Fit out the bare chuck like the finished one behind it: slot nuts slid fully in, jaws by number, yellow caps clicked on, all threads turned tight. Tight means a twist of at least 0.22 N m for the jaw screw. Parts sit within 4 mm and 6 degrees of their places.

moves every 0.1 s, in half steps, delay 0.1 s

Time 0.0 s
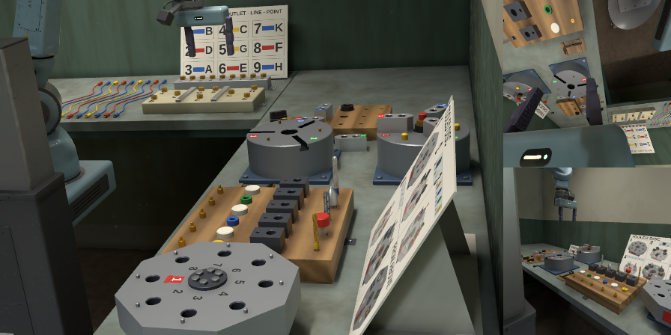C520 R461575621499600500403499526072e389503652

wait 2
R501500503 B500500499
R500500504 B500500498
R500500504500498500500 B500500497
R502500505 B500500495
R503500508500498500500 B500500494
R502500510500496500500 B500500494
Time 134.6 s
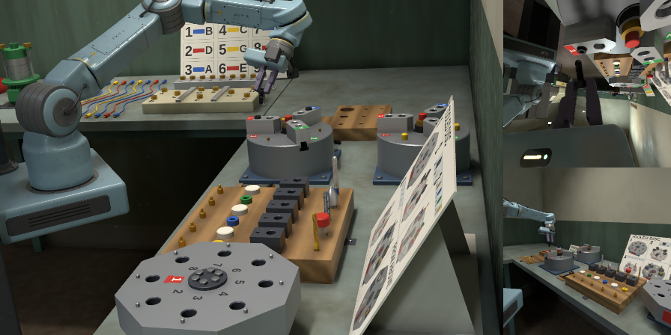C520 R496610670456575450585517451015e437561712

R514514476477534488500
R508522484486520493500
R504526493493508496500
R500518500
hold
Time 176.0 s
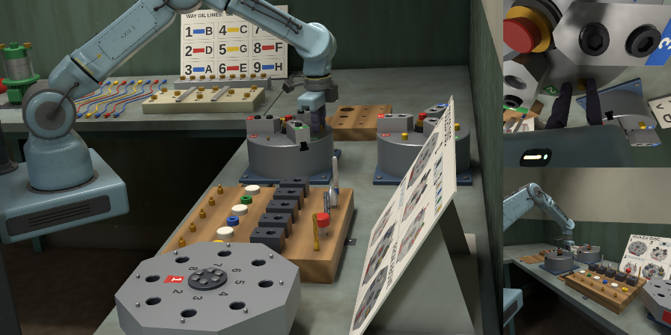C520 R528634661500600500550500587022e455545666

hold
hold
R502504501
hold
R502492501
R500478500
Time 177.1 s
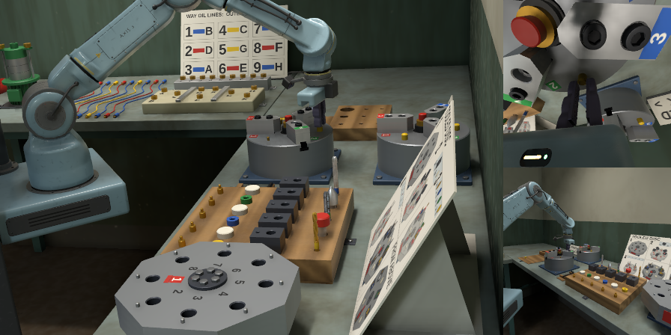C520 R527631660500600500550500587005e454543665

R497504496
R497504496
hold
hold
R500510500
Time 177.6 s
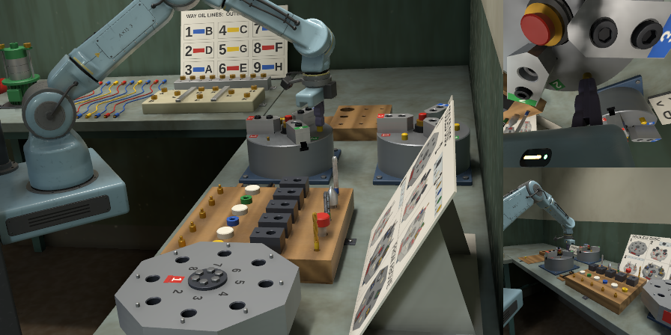C520 R527631660501600500549500587000e454543665

R500516500
R500524500
R500534500
R500538500
R500542500
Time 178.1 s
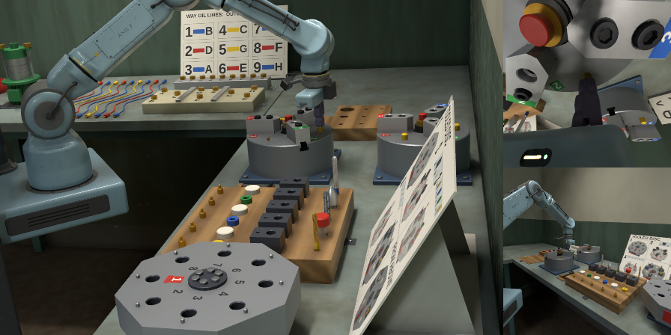C520 R527631660501600500550499587000e454543665

R500544500
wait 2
R500534500
R500524500
R500512500
R500502500499500502519
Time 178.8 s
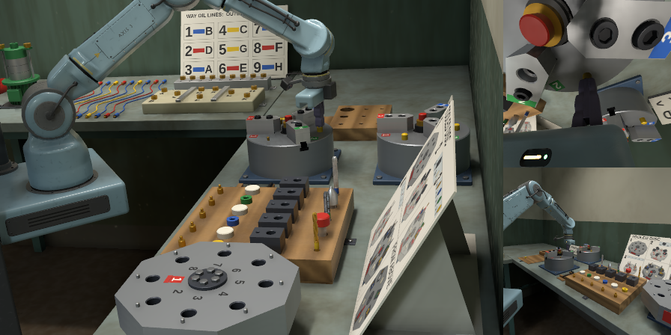C520 R527631660501600500550499587000e454543665

R500490500
R499478506
R494466526500498500500
R490464551500496500500
R485472580500488500500
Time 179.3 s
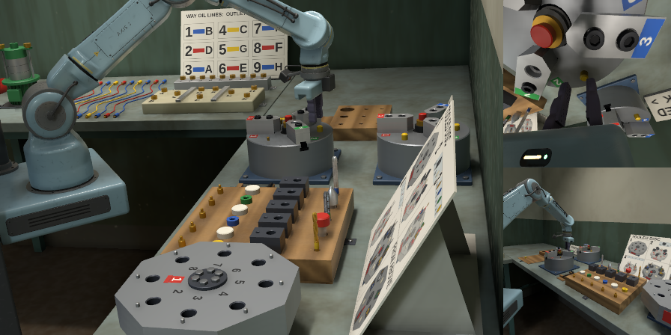C520 R526625665500600500548500588025e451540668

R480486602500482500500
R479494614500476500500
R479498613500472500500
R478502616500470500500
R477506618500470500500
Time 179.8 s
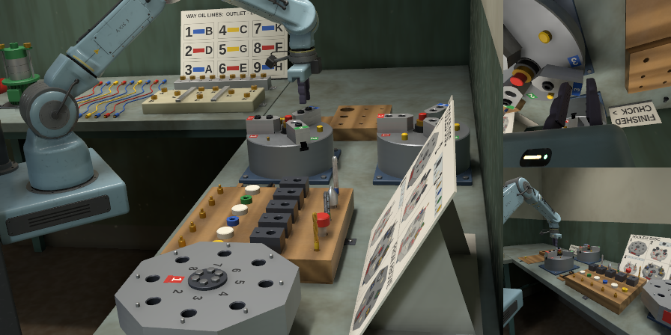C520 R521623692500600500530500595025e447540678

R478510616500470500500
R480516611500472500500
R480526611500472500500
R479534610500470500500
R479544604500470500500
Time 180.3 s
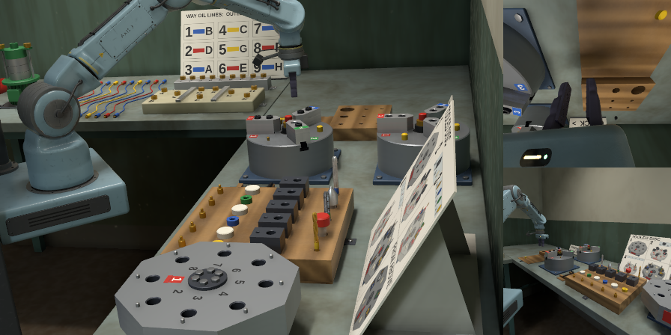C520 R515627724500600500502500600025e445547692

R481554600500472500500
R481564600502474501500
R485562593503476499500
R484556586501482498500
R486546573500490500500
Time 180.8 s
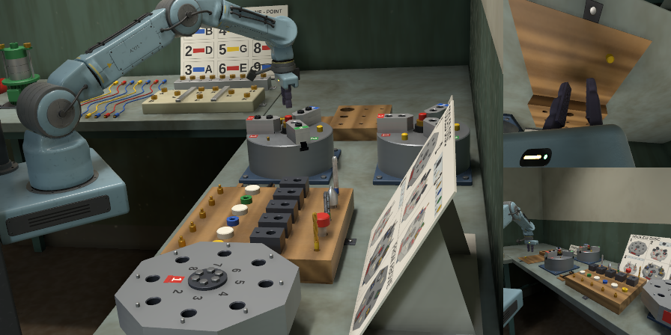C520 R510643751500600500477500597025e446565705

R489530553500496500500
R495516533
R496504516
R500502504
hold
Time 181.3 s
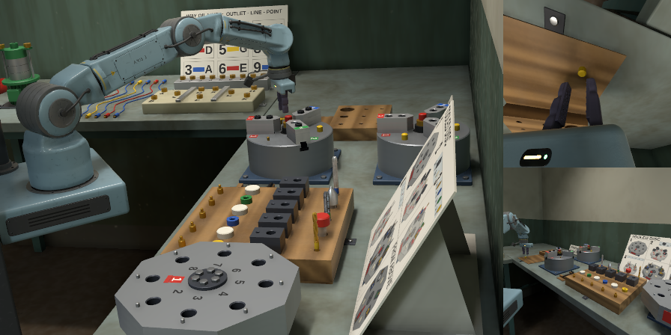C520 R508649761500600500474500597025e446579712

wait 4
R500508500
R502516501
R502528501501498503500
R501534498
R501532498
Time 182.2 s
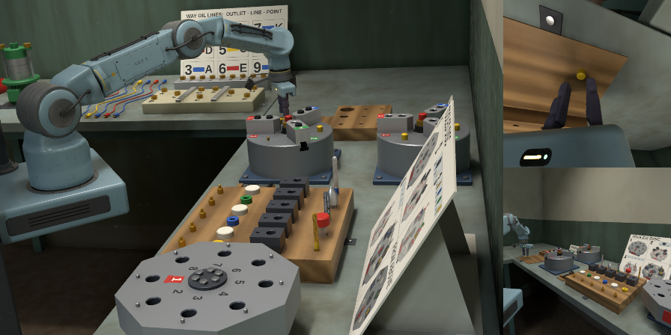C520 R508653761499600500473499596025e447583712

R500520500500500500491
R500512500
R501504498
hold
hold
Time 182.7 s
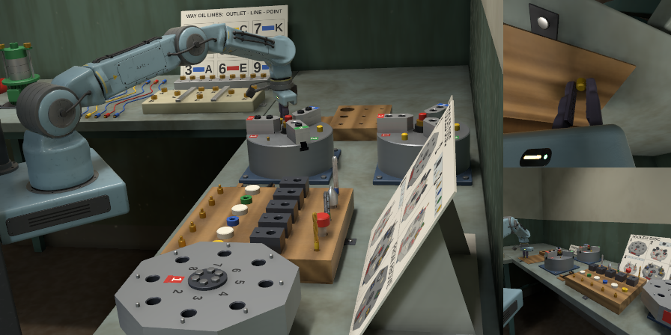C520 R509657761499600500473499596016e447584712

R500500500500500500484
hold
hold
hold
hold
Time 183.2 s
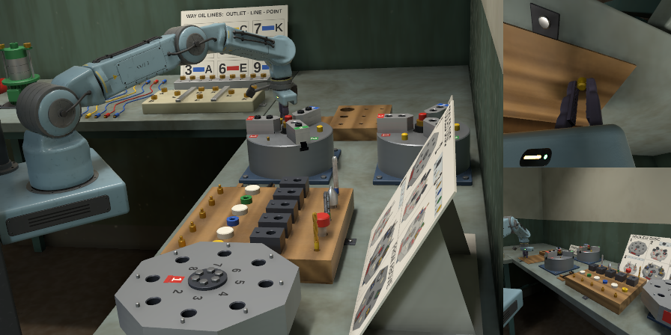C520 R509657761499600500473499596013e447584712

hold
R499488497
R498472495
R497446483500502500500
R497428465498504499500
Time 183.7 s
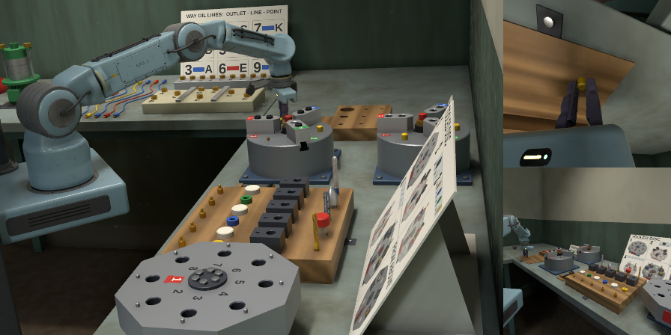C520 R508654760499600500473499596013e447582712

R495418444498506499500
R492416427500510500500
R490418412500514500500
R489426405499518502500
R491438402499518502500
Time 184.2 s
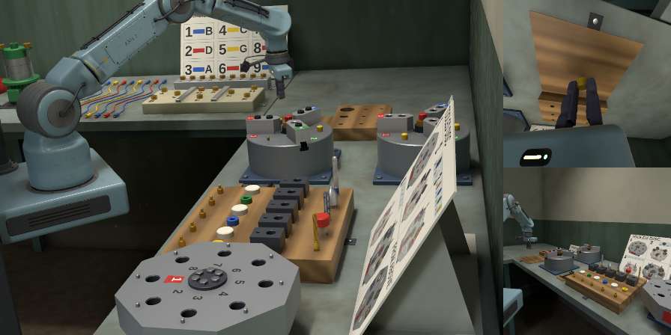C520 R507632744500600500481500598013e442554702

R490446394500518500500
R488458389498518499500
R489470387497518501500
R490480386499516502500
R488488385500516500500
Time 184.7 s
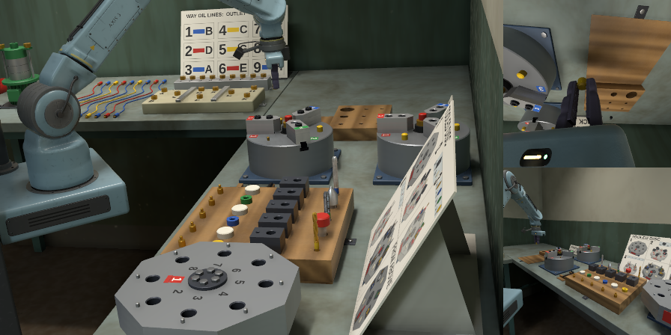C520 R504619714500600500499500600013e435533686

R488494380500518500500
R488500380499518502500
R489508383497518501500
R489512383498518499500e495482462
R490516386500514500500
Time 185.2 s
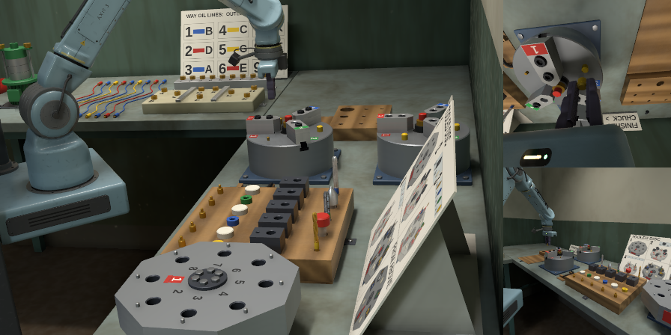C520 R500618682499600500515500599013e432523672

R490524390500512500500
R490536403500510500500
R493542429
R496540462497502501500
R498532486
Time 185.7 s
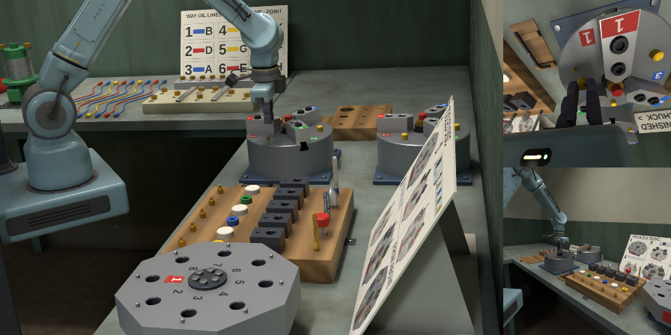C520 R497627654499600500525500597013e436523661

R498516499
hold
hold
R502500501
hold
